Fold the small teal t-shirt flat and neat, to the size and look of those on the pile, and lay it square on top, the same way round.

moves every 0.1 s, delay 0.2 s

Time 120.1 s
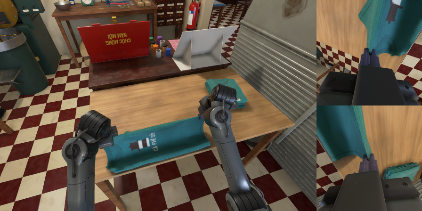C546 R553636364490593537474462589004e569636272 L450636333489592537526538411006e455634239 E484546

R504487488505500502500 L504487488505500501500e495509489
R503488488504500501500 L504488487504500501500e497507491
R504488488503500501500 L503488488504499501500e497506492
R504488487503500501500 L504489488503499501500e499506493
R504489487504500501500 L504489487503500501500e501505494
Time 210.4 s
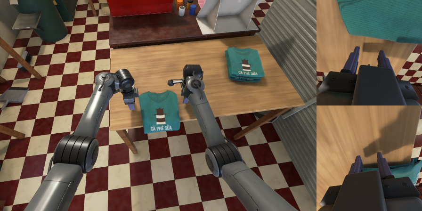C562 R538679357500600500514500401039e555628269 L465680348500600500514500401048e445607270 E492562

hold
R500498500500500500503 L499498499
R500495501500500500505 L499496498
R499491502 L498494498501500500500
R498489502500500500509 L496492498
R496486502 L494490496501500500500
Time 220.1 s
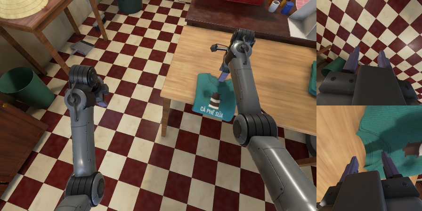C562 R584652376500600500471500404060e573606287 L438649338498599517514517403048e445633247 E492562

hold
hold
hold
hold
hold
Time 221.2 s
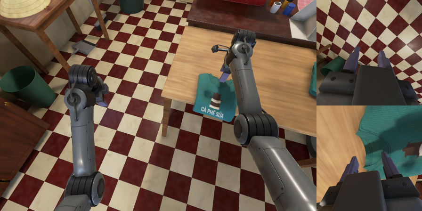C562 R584654376500600500471500404060e573605287 L438649338497599517514517403048e445632247 E492562

Re498483499 L500483500e500482500
Re499483500 L500484500e500483500
R500500500e499485500 L500485500e500485500
R500499500e499487500 L500488500e500487500
Re500491500 L500491500e500491500
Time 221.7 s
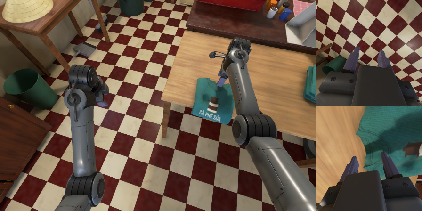C562 R584664376500600500471500404060e572605287 L438649338498599517514517403048e445632247 E492562

L500496500
hold
hold
hold
hold
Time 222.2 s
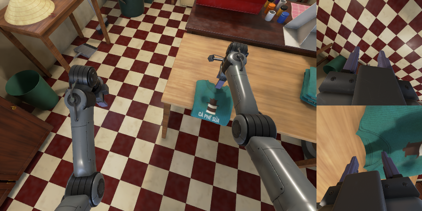C562 R584667376500600500471500404060e572606287 L438650338498599517514517403048e445633247 E492562

E488497
E462491
E433484
E416479
E421480
E446486
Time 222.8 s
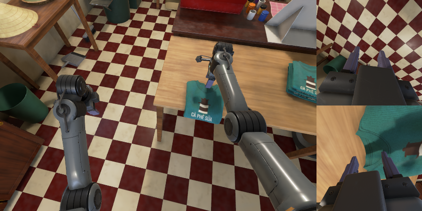C559 R557667388500600500488500401060e561607298 L420650324494599516532517407048e443633236 E482559

hold
hold
hold
hold
hold
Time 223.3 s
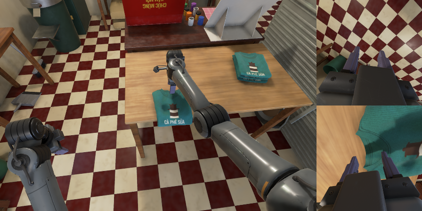C556 R519668395500600500512500401060e544608309 L401651302491599514553517417048e444635221 E468556

hold
R500500500500497500500
R500501499500493500497
R501501499500488500500
R501501499500485500500
R501502498500483500500
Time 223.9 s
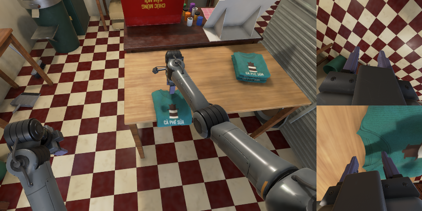C556 R519669395500600500523500403060e545609309 L401651301491599514553517417048e444635221 E468556

R501502498500483500500
R500501498500483500500
R500501498500483500496
R501502498500483500500
R501502498500483500500
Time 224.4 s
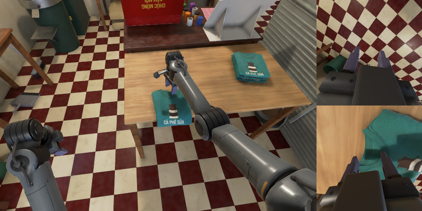C556 R519669394500600500553500415053e546612307 L401651301491599514553517417048e444635221 E468556

R501501499500483500500
R501501499500484500497
R501501499500484500500
R500502498500483500500
R501502498499483500500
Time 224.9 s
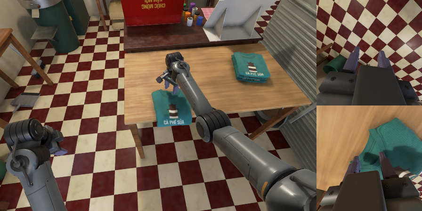C556 R520670393500600500578500437050e548614307 L401651302491599514553517417048e444635221 E468556

R501502498499483500497
R501501499500483500500
R501501499500484500500
R501501498500484500500
R500501498500483500497
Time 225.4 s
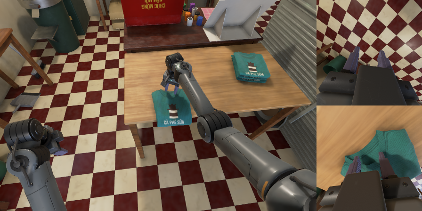C556 R520671392500600500594500466047e549614307 L401651301491599514553517417048e444635221 E468556

R500502499500483500500
R500501499500483500500
R501501499500483501500
R501502498500484501500
R500501498500488500500
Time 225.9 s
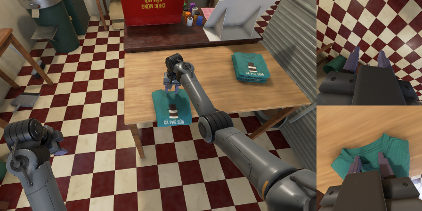C556 R521672391500600500600500498044e550615307 L401651302491599514553517417048e444635221 E468556

R500501499500492500500
R500504500500495500500
R500508500
R500509500
R500508500500501500497
